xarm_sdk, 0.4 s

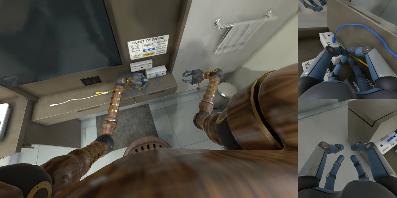R 650 -532 1, 54 46 -71, 59 39 71, 38, tips 0 -29 179, 29 0 179, 0 29 179, -29 0 179. L 681 -142 51, 31 -71 -64, -84 11 -53, 8, tips 0 19 177, 11 2 172, -1 -9 172, -17 -6 176. Base. Camera 96 -19 870, 44 -12 -89, -26 -97 0
right.set_servo_cartesian([650.4, -532.4, 0.8, 135.0, -3.7, 126.8])
right.set_gripper_position(164)
right.move_thumb(0.0, -28.8, 179.2)
right.move_index(28.6, -0.1, 178.9)
right.move_middle(0.0, 28.5, 178.9)
right.move_ring(-28.5, -0.1, 178.9)
left.set_servo_cartesian([681.4, -142.5, 51.0, -140.1, -34.0, -122.7])
left.set_gripper_position(35)
left.move_thumb(0.0, 19.2, 177.1)
left.move_index(10.6, 2.3, 172.4)
left.move_middle(-0.8, -8.5, 172.4)
left.move_ring(-16.7, -5.9, 176.4)
base.move(0.0, 0.0, 0.0)

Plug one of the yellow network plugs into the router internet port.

right.set_gripper_position(166)
right.move_thumb(0.0, -29.5, 179.1)
right.move_index(28.9, 0.0, 179.1)
right.move_middle(0.0, 28.9, 179.1)
right.move_ring(-28.9, 0.0, 179.0)
left.set_servo_cartesian([682.8, -227.9, 63.6, -140.1, -34.0, -122.2])
left.set_gripper_position(0)
left.move_thumb(0.0, 10.3, 172.4)
left.move_index(5.8, 0.5, 169.6)
left.move_middle(0.0, -5.1, 170.2)
left.move_ring(-4.3, 1.2, 169.8)
